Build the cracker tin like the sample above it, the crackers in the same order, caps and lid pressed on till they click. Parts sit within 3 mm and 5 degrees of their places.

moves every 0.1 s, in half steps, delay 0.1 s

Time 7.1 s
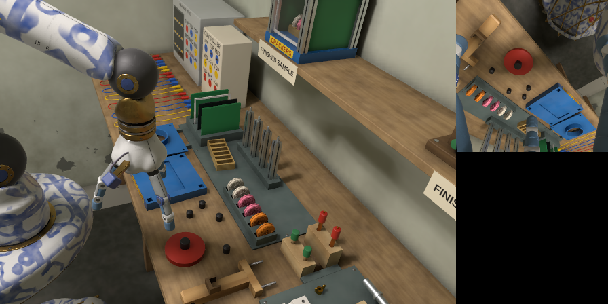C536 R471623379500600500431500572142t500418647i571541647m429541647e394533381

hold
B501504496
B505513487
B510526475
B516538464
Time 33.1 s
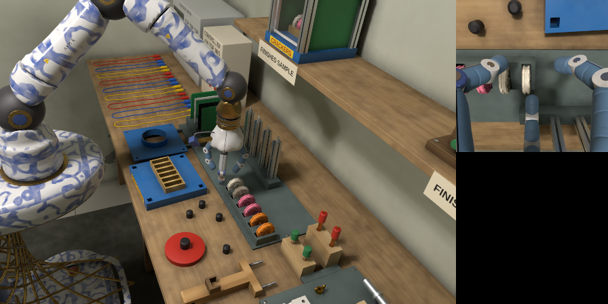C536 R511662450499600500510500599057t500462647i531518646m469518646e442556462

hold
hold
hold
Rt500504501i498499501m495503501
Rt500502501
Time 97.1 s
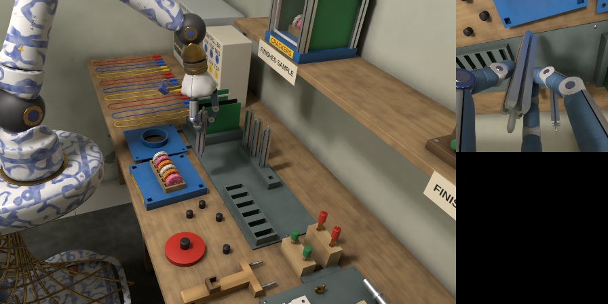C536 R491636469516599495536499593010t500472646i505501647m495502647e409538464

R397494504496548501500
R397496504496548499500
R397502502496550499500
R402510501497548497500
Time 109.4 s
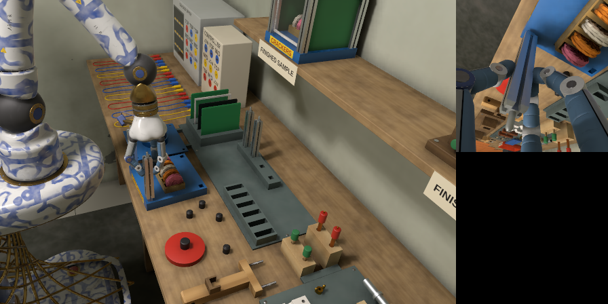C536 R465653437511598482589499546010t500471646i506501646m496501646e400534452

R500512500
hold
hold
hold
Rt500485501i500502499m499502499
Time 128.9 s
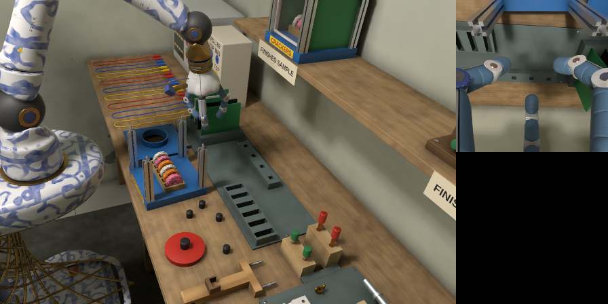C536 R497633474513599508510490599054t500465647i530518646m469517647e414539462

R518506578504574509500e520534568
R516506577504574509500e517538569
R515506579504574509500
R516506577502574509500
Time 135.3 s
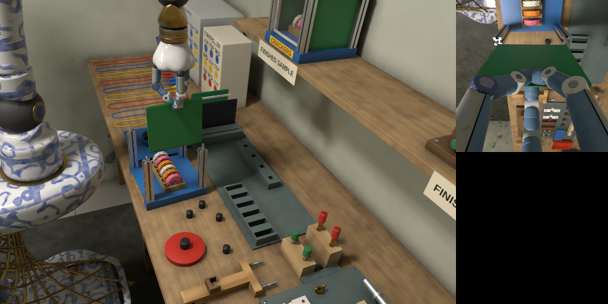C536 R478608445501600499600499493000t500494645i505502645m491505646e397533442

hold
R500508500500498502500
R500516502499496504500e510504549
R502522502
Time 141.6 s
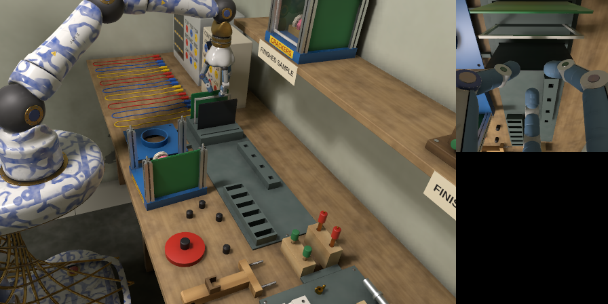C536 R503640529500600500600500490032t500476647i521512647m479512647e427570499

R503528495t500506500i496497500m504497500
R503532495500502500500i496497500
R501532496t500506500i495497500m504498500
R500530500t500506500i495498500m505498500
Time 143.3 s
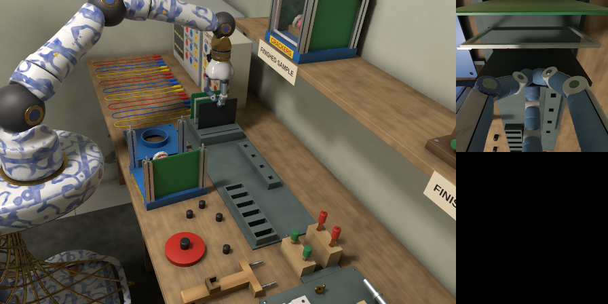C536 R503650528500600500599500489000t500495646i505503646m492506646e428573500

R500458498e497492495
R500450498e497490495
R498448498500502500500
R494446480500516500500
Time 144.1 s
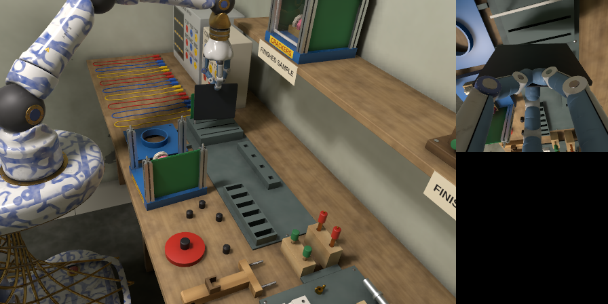C536 R500630518500600500593500463000t500495646i505503646m492506646e423564496

R480452424498558500500e469468483
R481454422498558502500
R481454422498560502500
R481452422498560502500
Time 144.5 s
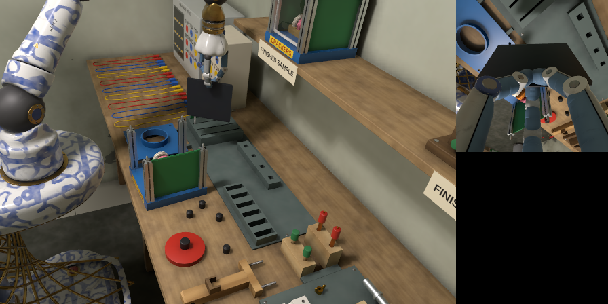C536 R496620500499600500568501426000t500495646i505503646m492506646e416555491

R480452424498558502500
R478454423498558502500e481482484
R481454422498558502500e484486488
R481460428498556502500
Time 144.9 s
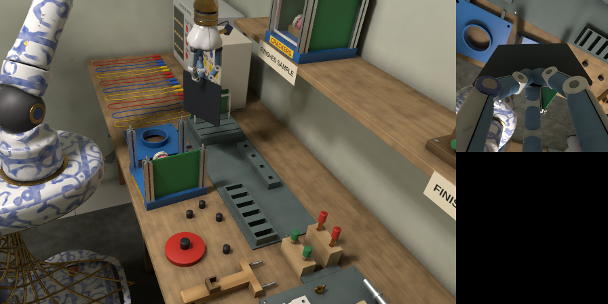C536 R491609483499600500529501404000t500495646i505503646m492506646e411549486

R484474435498550502500
R488498452498536500500
R492518470498522500500
R497516485498510502500
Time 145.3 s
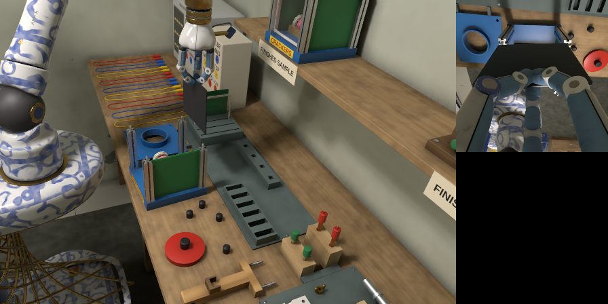C536 R488606471499600500496500400000t500495646i505503646m492506646e409547484

hold
R500500500498500500500
hold
hold
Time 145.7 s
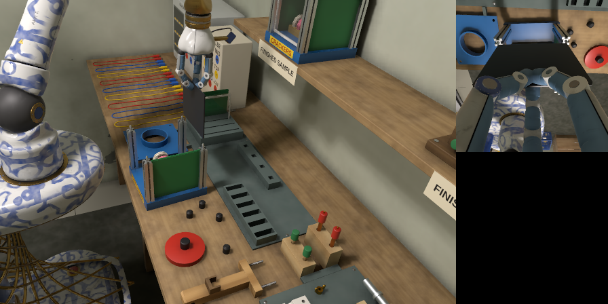C536 R488608470498600499493499400000t500495646i505503646m492506646e409547484

R498510498500502502500
R498520498502502502500
R500522498
R500520500
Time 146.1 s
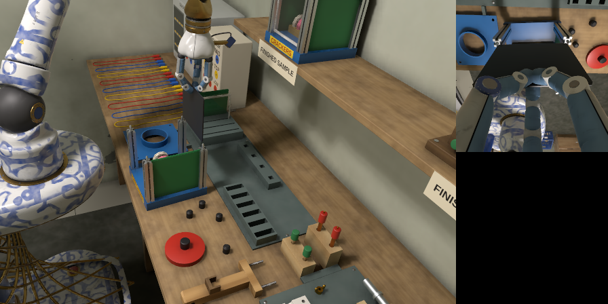C536 R488611469497600500492499400000t500495646i505503646m492506646e409548485

R498518500
R500514500
R500514500
R500514500
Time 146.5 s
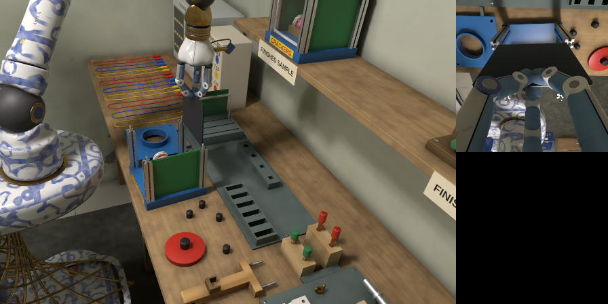C536 R487615469497600500492499400000t500495646i505503646m492506646e410548485

hold
hold
hold
R500522500
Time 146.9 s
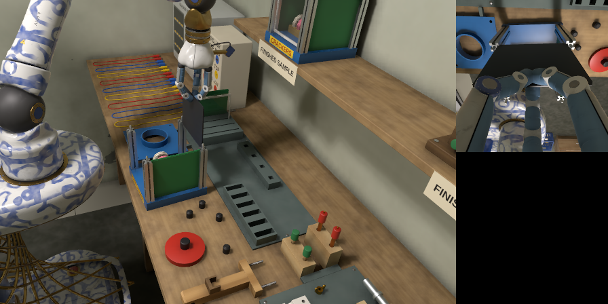C536 R487616469497600500492499400000t500495646i505503646m492506646e410549486

R500546500
R500560500
R500564500e510518519
R500566500e512520521
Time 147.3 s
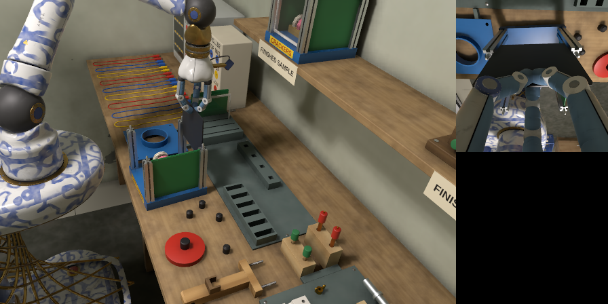C536 R488627469497600500492499400000t500495646i505503646m492506646e411550487

R500566500e515518518
R498562498e513516513
R498554498
R500538500
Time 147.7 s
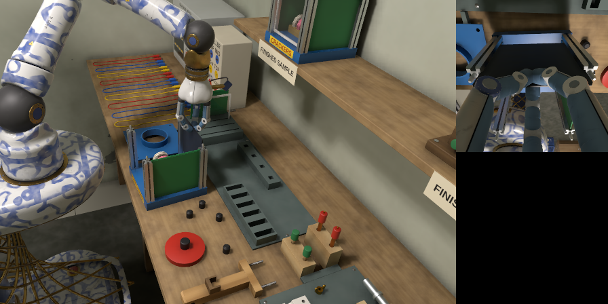C536 R487641469497600500492499400000t500495646i505503646m492506646e414555491

R500524500
hold
hold
hold
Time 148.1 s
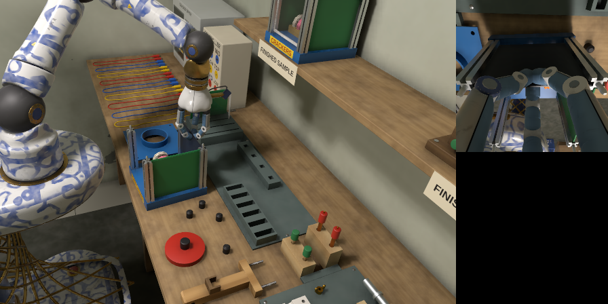C536 R487646469497600500492499400000t500495646i505503646m492506646e416556493

R500500500t500512492i485491489m516490489
Rt500501500i499500500m501500500
Rt500499500i501500500m499500500
Rt500499500i501501500m499501500
Rt500498499i501501499m499500499
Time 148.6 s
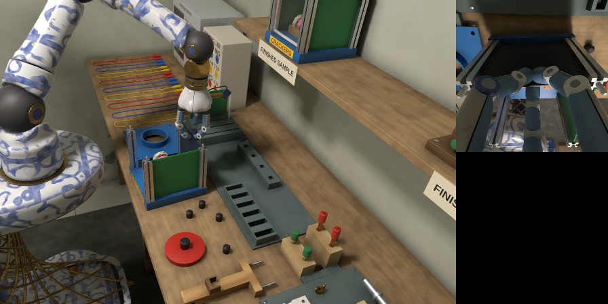C536 R487646469497600500492499400003t500493647i507504647m489507648e416556492

Rt500498499i502501499m499501499
Rt500491500i507504500m493503499
Rt500491501i507504501
Rm496502500
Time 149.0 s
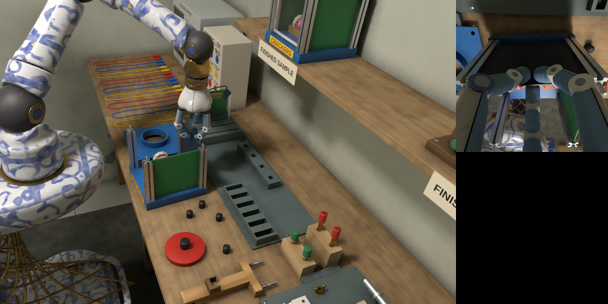C536 R487646469497600500492499400013t500487646i511506646m486509646e416556492

Rt500497500m500499500
Rm501499500
hold
hold
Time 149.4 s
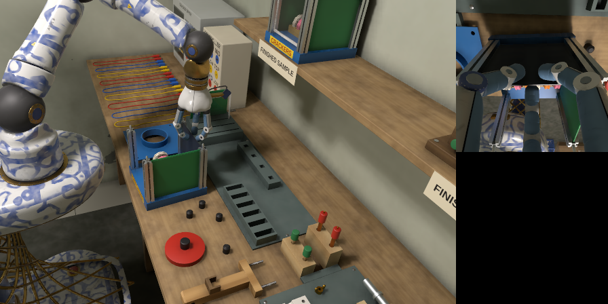C536 R487646469497600500492499400020t500482646i515509647m484509646e416556492

R500474502t500494500i505503500m495503500
R501452504500498500500i506504500
R502452519500486500500t500495500
R507466543500472500500
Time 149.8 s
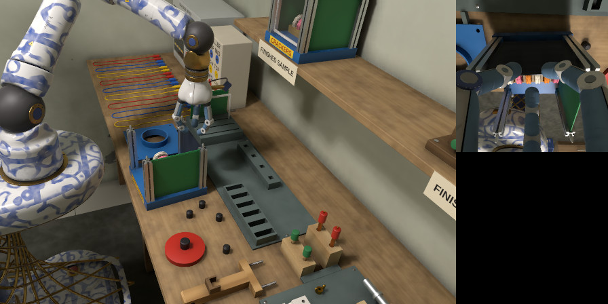C536 R488639470498600500494500400029t500477646i519511647m480511646e414555491

R513482571502456500500
R515496589502440500500e502510511
R519502600502434500500
R517502606502432498500
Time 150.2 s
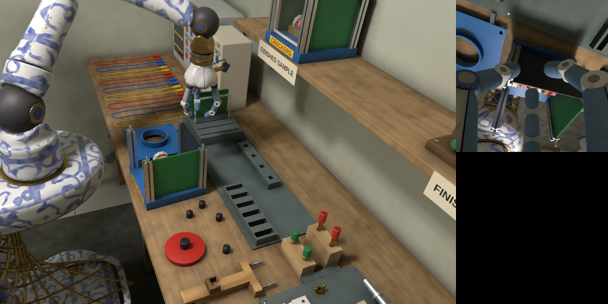C536 R490636487498600499532500405032t500476646i521512647m479512646e413554492

R517502606502430498500
R517502606502428498500
R519502609504430499500
R519500609504430499500e530536521
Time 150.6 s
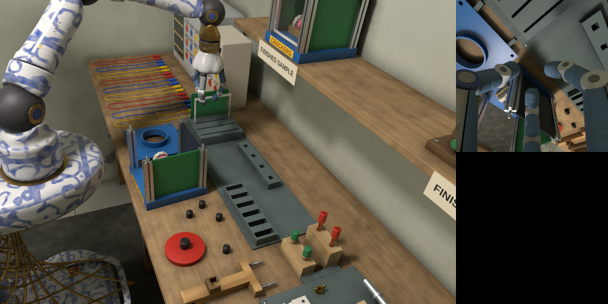C536 R494636511499600499576500435032t500476646i521512647m479512646e416559495

R518502602502432498500e532544523
R516506596502436500500
R513514572502452500500
R510520547502468498500
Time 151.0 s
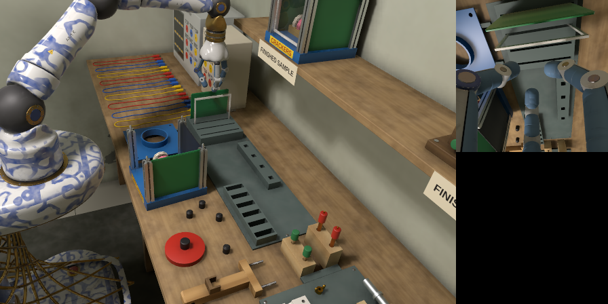C536 R498637532499600499598501479032t500476646i521512647m479512646e424568500

R505514524502484498500
hold
R500500500
hold
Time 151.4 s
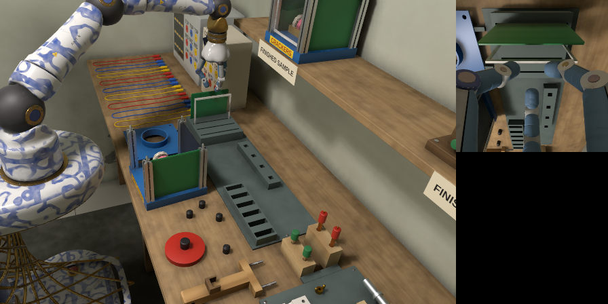C536 R499640537500600499599500489032t500476646i521512647m479512646e427572501

R500502502t500502500i497498500m502499500
R499514504t500505500i495497500m504498500
R497526505
R497534505500498500500t500505500i495497500m504498500
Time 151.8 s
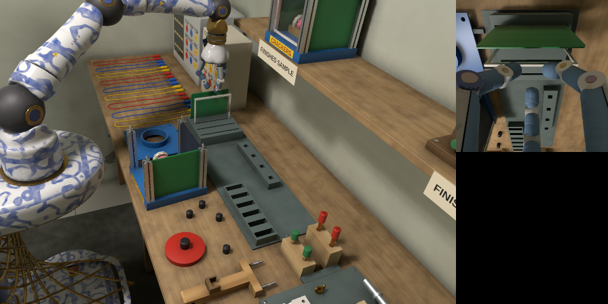C536 R499642537500600500599500489026t500479646i518511647m481511646e426573501

R498536502t500505500i495497500m504498500
R501532496t500505500i495497500m504498500
R501522494t500505500i495497500m504498500
R501512494t500505500i495497499m504497500
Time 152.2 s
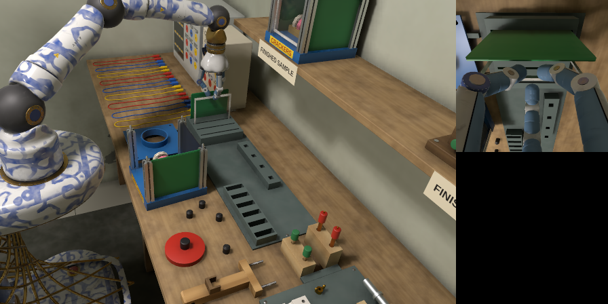C536 R499649538500600500599500490015t500485646i513508647m486509646e426575503

Rt500505500i495497499m504497500
Rt500505500i495497500m504497500
Rt500505500m504498500
Rt500505500i500500499m500500499
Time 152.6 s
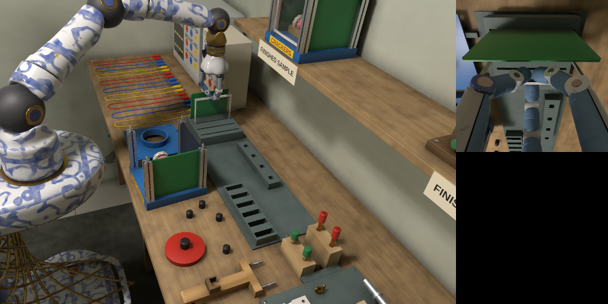C536 R499650537500600500600500490004t500491647i508504647m489506647e426575503

Rt500504497i494496496m507496496
Rt500513492i482490488m518489488
Rt500520486i473484478m528483479
Rt500523484i471483474m530483475
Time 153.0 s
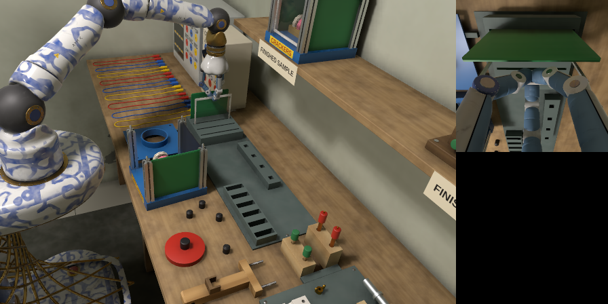C536 R499650537500600500600500490000t500493646i506503646m491505646e426575503

Ri472484475
R500496500
R500478500
R500460500
R500452500
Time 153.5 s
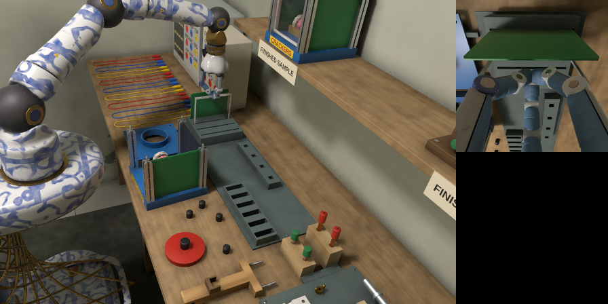C536 R499648537500600500599500490000t500494645i505503645m491505646e426574502

R500448500
R500432500
R498416498500502500500
R496404491500506500500e503482484
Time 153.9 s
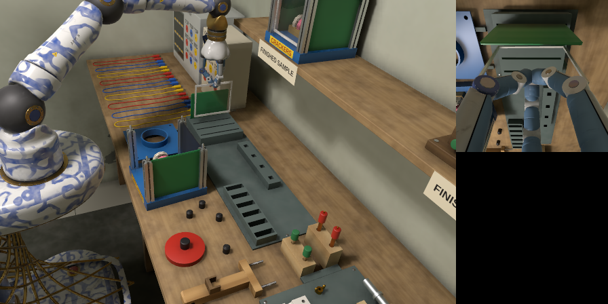C536 R499636537500600500600500490000t500494645i505503645m491505646e427571500

R490402479500510500500e498476483
R478408460500520502500
R468422440500530502500
R460446423500540500500
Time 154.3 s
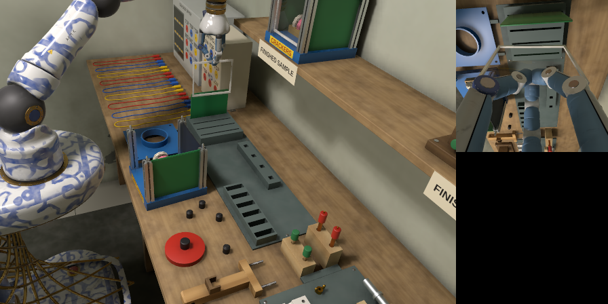C536 R496615532500600500598500481000t500494645i505503645m491505646e425564495

R452468411500546500500
R450482405498548502500
R450490401498550502500e433450459
R452492403498550502500e438456455
